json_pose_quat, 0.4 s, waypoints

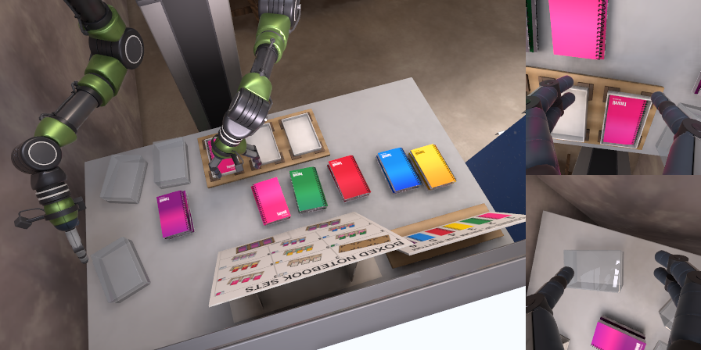R 468 -421 160, 31 -29 -91, -91 -37 -19, 102, tips 0 -60 146, 12 59 147, -12 59 146. L 367 12 101, 9 3 -100, 5 -100 -2, 97, tips 0 58 145, 12 -57 147, -12 -57 147. Base. Camera 755 26 881, -40 6 -91, 27 96 -6
{"right": {"position": [0.468, -0.421, 0.160], "rotation": [0.032, 0.801, -0.559, 0.213], "gripper": 0.102, "thumb": [0.000, -0.060, 0.146], "index": [0.012, 0.059, 0.147], "middle": [-0.012, 0.059, 0.146]}, "left": {"position": [0.367, 0.012, 0.101], "rotation": [0.014, -0.999, -0.022, -0.046], "gripper": 0.097, "thumb": [0.000, 0.058, 0.145], "index": [0.012, -0.057, 0.147], "middle": [-0.012, -0.057, 0.147]}, "base": [0.000, 0.000, 0.000]}

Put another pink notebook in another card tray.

{"right": {"thumb": [0.000, -0.060, 0.145], "middle": [-0.012, 0.060, 0.146]}, "left": {"position": [0.488, 0.078, 0.083], "rotation": [0.002, -1.000, -0.002, -0.001], "gripper": 0.098}}
